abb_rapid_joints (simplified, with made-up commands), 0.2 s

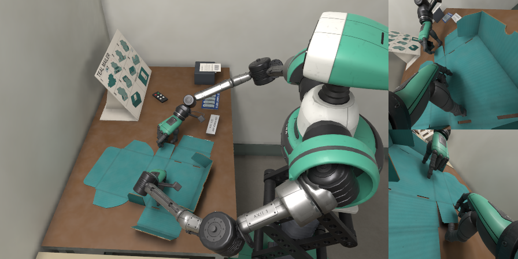R joints 50 46 -68 71 119 -31 -68, 562 -172 16, 18 25 -95, 55 78 31, 25, tips 16 20 106, 17 76 107, 6 44 74, -10 40 66, -22 39 60. L joints 60 27 -74 64 98 -55 -65, 521 53 14, 1 -2 -100, -7 100 -2, 68, tips 15 12 123, 15 -99 126, 6 -44 75, -10 -40 66, -21 -39 60. Torso joints 316. Base. Camera 238 693 1028, 16 -69 -71, -98 -20 -2
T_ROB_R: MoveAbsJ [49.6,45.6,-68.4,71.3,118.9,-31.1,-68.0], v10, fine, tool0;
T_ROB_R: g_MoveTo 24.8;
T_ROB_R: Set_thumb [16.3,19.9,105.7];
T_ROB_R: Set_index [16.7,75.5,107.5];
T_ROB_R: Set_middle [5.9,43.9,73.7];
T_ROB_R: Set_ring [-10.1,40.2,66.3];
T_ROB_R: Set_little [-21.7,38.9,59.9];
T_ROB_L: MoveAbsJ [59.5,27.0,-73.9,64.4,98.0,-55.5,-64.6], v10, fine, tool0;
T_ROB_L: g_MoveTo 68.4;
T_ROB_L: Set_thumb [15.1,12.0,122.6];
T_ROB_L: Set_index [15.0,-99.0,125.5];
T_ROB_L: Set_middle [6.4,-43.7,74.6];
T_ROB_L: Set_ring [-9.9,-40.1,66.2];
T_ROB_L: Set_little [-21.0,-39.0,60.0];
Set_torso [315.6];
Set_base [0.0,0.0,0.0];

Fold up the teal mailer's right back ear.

T_ROB_R: MoveAbsJ [47.7,45.3,-65.7,71.2,121.6,-31.4,-71.2], v60, fine, tool0;
T_ROB_R: g_MoveTo 23.2;
T_ROB_R: Set_thumb [18.1,21.9,104.7];
T_ROB_R: Set_index [16.7,75.4,107.4];
T_ROB_R: Set_middle [5.9,43.9,73.8];
T_ROB_R: Set_ring [-10.2,40.3,65.5];
T_ROB_R: Set_little [-21.4,38.9,60.0];
T_ROB_L: MoveAbsJ [59.1,26.3,-74.2,62.8,97.9,-55.5,-65.5], v40, fine, tool0;
T_ROB_L: g_MoveTo 53.4;
T_ROB_L: Set_thumb [14.4,8.2,123.5];
T_ROB_L: Set_index [15.5,-91.1,127.3];
T_ROB_L: Set_middle [6.5,-43.7,74.7];
T_ROB_L: Set_ring [-9.9,-40.2,65.4];
T_ROB_L: Set_little [-20.7,-39.0,60.0];
Set_base [0.0,0.1,0.0];
